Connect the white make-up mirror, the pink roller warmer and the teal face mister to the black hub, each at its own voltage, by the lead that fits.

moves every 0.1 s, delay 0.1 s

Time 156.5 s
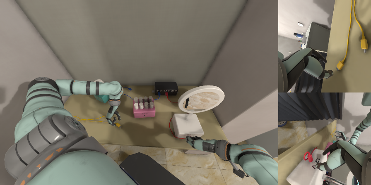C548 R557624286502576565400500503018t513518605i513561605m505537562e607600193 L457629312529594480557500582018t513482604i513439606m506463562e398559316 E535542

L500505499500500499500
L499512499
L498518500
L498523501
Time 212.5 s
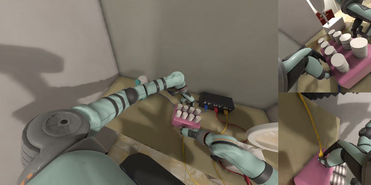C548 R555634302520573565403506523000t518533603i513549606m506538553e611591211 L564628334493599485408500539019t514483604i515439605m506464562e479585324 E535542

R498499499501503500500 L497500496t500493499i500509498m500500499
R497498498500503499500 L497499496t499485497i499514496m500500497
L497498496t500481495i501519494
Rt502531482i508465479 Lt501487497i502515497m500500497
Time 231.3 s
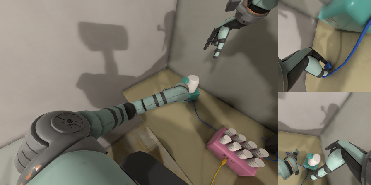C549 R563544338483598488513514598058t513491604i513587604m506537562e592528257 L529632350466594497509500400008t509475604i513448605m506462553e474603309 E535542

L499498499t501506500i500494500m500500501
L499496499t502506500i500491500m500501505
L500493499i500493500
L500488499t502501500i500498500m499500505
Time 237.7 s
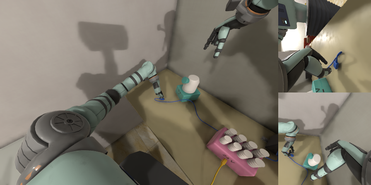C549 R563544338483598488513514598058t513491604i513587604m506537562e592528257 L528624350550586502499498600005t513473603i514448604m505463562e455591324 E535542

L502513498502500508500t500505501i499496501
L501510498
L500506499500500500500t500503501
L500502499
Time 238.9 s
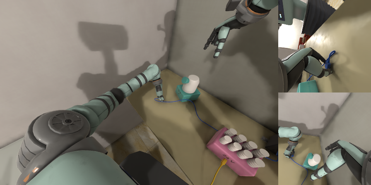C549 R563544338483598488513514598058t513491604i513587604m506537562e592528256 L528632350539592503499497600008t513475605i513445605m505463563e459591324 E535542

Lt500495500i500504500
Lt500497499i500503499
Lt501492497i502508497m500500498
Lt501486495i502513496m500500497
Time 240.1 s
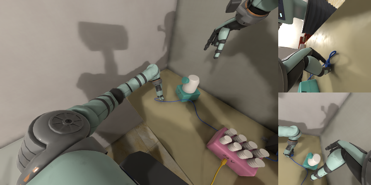C549 R565547339483598488513514598058t513491604i513587604m506537562e593529256 L528631350540591504498497600003t513471604i513448605m506463555e459591324 E535542

R522524502500502502500 L501495499500499498500m500500498
R526529502500502502500 L501493499
R527531502 L501493499500499498500
R527532503500501502500 L501492499500498497500
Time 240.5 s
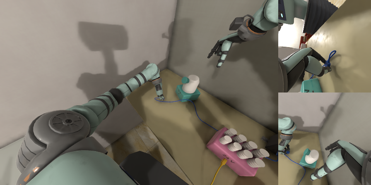C549 R576560340480597488515515598058t513491604i513587604m506537562e597538254 L529629350543590504497497600003t513471604i513448605m506463554e458591324 E535542

R528532503500502502500 L501491499500498496500
R527532503500502501500 L502491498500498496500
R524533502500502501500 L504491498500498496500
R514536503 L506493498500498496500
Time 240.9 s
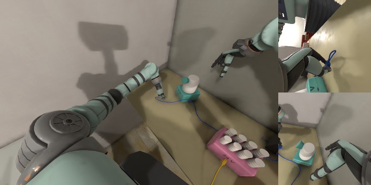C549 R588575343477597488517516597058t513491604i513587604m506537562e599547253 L530626350548588505493497600003t513471604i513448605m506463554e456592324 E535542

R504540504 L508495498500498496500
R499541504 L508497497500498496500
R497541505 L508498497500498497500
R497541505 L508497497500498497500
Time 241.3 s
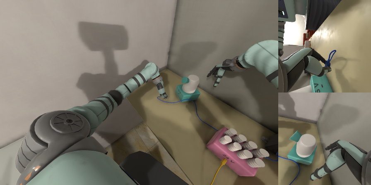C549 R588594345477597488517516597058t513491604i513587604m506537562e597557254 L534625349552585507490498599003t513471604i513448605m506463554e457593323 E535542

R497541504 L508497497500499497500
R498539504 L508498497500499497500
R498535503 L508497497500498496500
R497527502 L508497497500498496500
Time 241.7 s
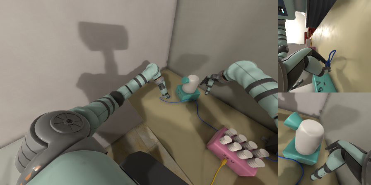C549 R588610348477597488517516597058t513491604i513587604m506537562e593563256 L537625349556583508488498599003t513471604i513448605m506463554e458594322 E535542

R497518501 L507497498500498497500
R495509500 L506498498500499497500
R493503499 L506498497500499498500
R492500498 L505497497500499498500
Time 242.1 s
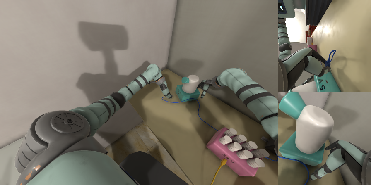C549 R586618349477597489518516597058t513491604i513587604m506537562e589567257 L541624348560580509486500599003t513471604i513448605m506463554e460596320 E535542

R493499498 L504497498
R495499498 L502498499500499499500
R495499498 L501498499
hold
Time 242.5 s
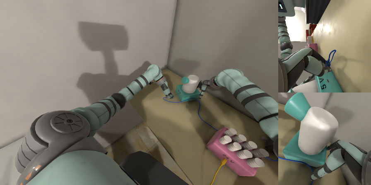C549 R584618349477597489518515597059t513491604i511588604m506537562e589568257 L542624348561579510485500599003t513471604i513448605m506463554e460596320 E535542

Ri503499501
hold
R498498498i503499501
hold
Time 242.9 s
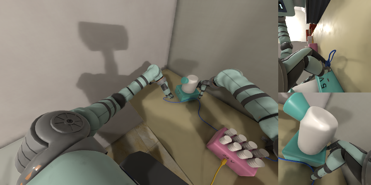C549 R583618349477597489518515597059t513491604i513588604m506537562e589568257 L542624348561579510485500599003t513471604i513448605m506463554e461596320 E535542

Ri502498501
hold
hold
hold
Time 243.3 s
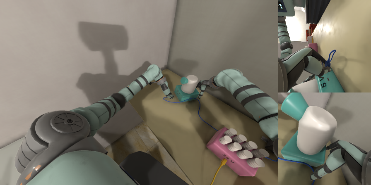C549 R583618349477597489518516597058t513491604i514587605m506537562e589568257 L542624348561579510485500599003t513471604i513448605m506463554e461596320 E535542

Ri500499500
hold
Ri499500500
hold
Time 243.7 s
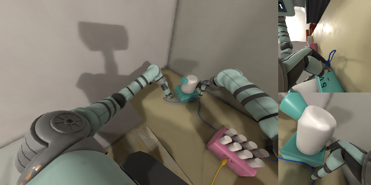C549 R583618349477597489518516597057t513491604i514584605m506537562e589568257 L542624348561579510485500599003t513471604i513448605m506463554e461596320 E535542

Ri499503499
L501498499
L503499501501500500500
L505500504
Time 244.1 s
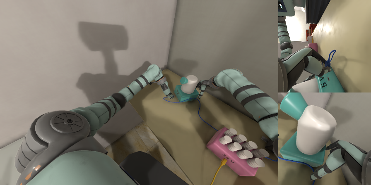C549 R583618349477597489518516597058t513491604i513587605m506537562e589568257 L543624349561579510485499599003t513471604i513448605m506463554e462596320 E535542

L508501507502500500500
L510501508503500500500
L510499506
L508498502
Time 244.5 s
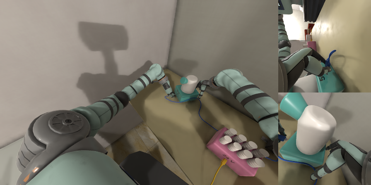C549 R583618349477597489518516597058t513491604i513587604m506537562e589568257 L547625352561578512485497599003t513471604i513448605m506463554e465594321 E535542

L505499500
L503498499501500500500
hold
hold
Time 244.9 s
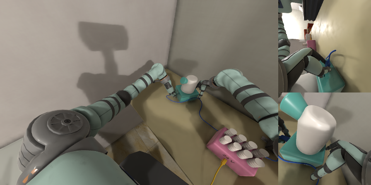C549 R583618349477597489518516597058t513491604i513587604m506537562e589568257 L549625353561578512485496599003t513471604i513448605m506463554e469592321 E535542

hold
L501499500
L502499500
R499498498 L502499499
L503498499
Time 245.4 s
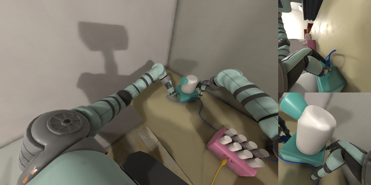C549 R583618349477597489518516597058t513491604i513587604m506537562e589568257 L550625353561578512485496599003t514471604i513448605m506463554e469592321 E535542

R498499498 L504498499
R498499498 L504498499
R498499497 L505498499
R497499497 L505498499
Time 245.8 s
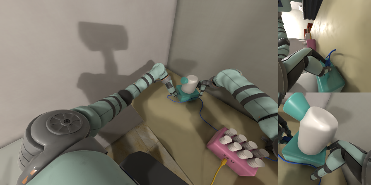C549 R583618349477597489518516597059t513491604i511589604m506537562e589568257 L551625353561579512485496599003t515471604i513448605m506463554e471591321 E535542

hold
R497499498i503497501
Ri504497502 Lt501469483i507532482m500499499
Ri505496502 L501498499500500500500
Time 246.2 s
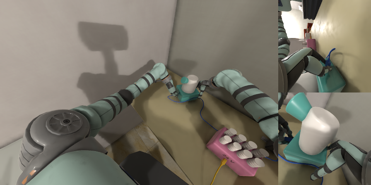C549 R583618349477597489518515597059t513491604i510589603m506537562e589568257 L551625353561579512485496599003t516471604i513448605m506463553e471591321 E535542

hold
Ri505495502
Ri505494503
R498498498i505494503 L499499498t500469484
R500497498i505493503 L498499498
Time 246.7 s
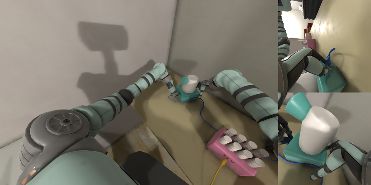C549 R583618349477597489519515597060t513491604i511590603m506537562e589568257 L551625353560579512485496599003t516471604i513448605m506462553e471590321 E535542

R500497499 L496498498
R500497499 L494497497
R500497498 L492497496
L490496494
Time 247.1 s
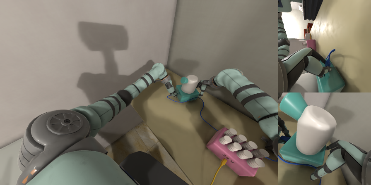C549 R584618349477597489518516597057t513491604i515584606m506537562e589568257 L549625353561579512485496599004t513471604i513448605m506462553e468592321 E535542

Ri501499500 L491496493e496505497
Ri501500500 L495497494
Ri501501499 L498498496
Ri500503499
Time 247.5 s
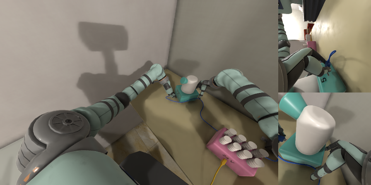C549 R584618349477597489518516597056t513491604i515582606m506537562e588568257 L547625351561579512485496599004t512471604i513448605m506462553e466595320 E535542

Ri500504499 L499498499
Ri499505498
Ri499505498
Ri498503499
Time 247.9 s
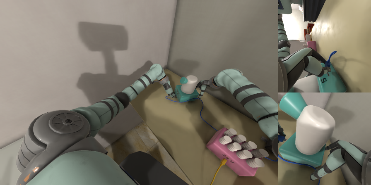C549 R584618349477597489518516597057t513491604i515585605m506537562e589568257 L547624351561579512485496599004t511471604i513448605m506462553e466594320 E535542

hold
R500498497
hold
hold
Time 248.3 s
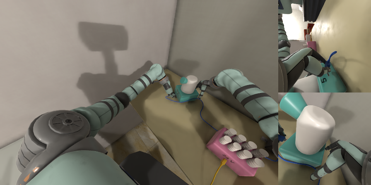C549 R584618349477597489518516597059t513491604i513587604m506537562e589568257 L547625351561579512485496599004t511471604i513448605m506462553e466594320 E535542

hold
R501499497500498500500 L500499501499502501500
R502499496500495500500 L501500504499504502500
R503499494500491500500 L503500506499506503500
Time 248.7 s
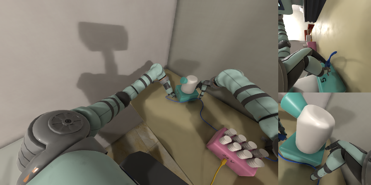C549 R584618349478597488515516598059t513491604i513587604m506537562e589568257 L547625352560579510487497599004t511471604i513448605m506462553e467594321 E535542

R504500493500489500500 L504501507498506503500
R503499493501490500500 L504500504498504502500t507469484
R501498495500493500500 L503498501
R499498496500496500500
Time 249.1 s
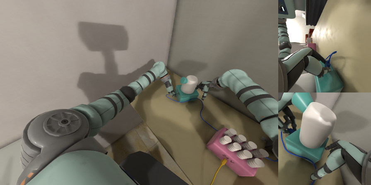C549 R586619347479597485500516599059t513491604i513587604m506537562e588568257 L548626354558582503494500600004t512471604i513448605m506462553e475586323 E535542

R498498497
hold
hold
L500498498
L501497497
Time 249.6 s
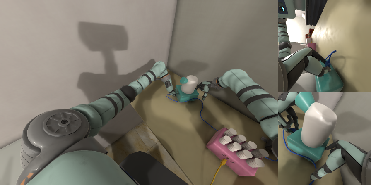C549 R586619346480597485499515599059t513491604i513587604m506537562e589568257 L549626355558581504494500600004t513471604i513448605m506462553e476586323 E535542

R499498498 L502497497
L502498498
L502498499
R498498498 L503498499
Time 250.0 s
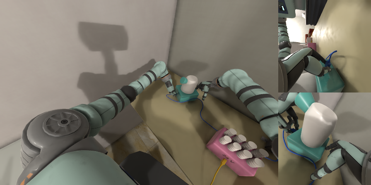C549 R586619347480597485499515599059t513491604i513587604m506537562e589568257 L549626354558582504494500600004t513471604i513448605m506462553e476586323 E535542

R498499498 L504498499
R498499497 L504498498
L503498498
R498499498
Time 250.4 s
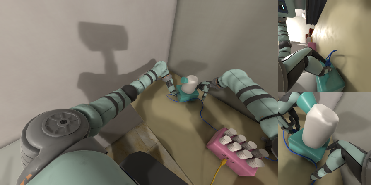C549 R585619346480597485499515599059t513491604i511588604m506537562e589569257 L551625355558582504494500600004t515471604i513448605m506462553e478584323 E535542

hold
Ri503499501
Ri503498501
Ri504498501 L501498498501502501500t501468483
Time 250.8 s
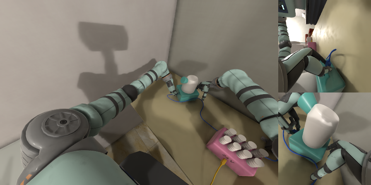C549 R585619347480597485499515599059t513491604i511588604m506537562e589569257 L551625355558581504494500600004t515471604i513448605m506462553e478584323 E535542

R497499498 L502498499503504501500
L502498499503504501500
R496499497i505498501 L502498498502504502500
hold
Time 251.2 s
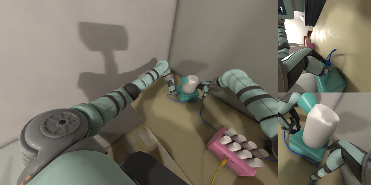C549 R585619347480597485500515599059t513491604i511589604m506537562e589569257 L552625355556583503500496600004t515471604i513448605m506462553e481581323 E535542

R495499498 L502498498501501501500
Ri506496502 L501498498501501500500
hold
hold
